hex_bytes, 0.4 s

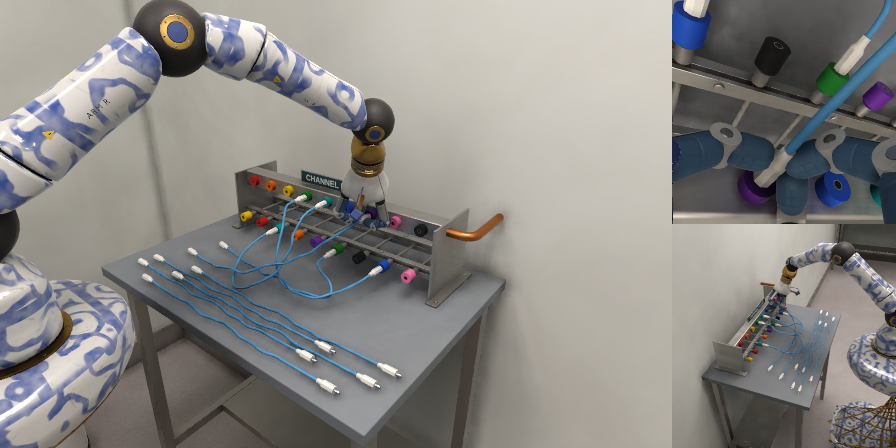R 51 382 870, -3 90 42, -73 -31 60, 6, tips 0 -15 132, 6 5 131, -5 8 130. Base. Camera 511, 0 41 91, 100 0 0

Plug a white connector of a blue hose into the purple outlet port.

8377FD7EE800800800FFF8007CF82D84882D85C7C782C84E800800800
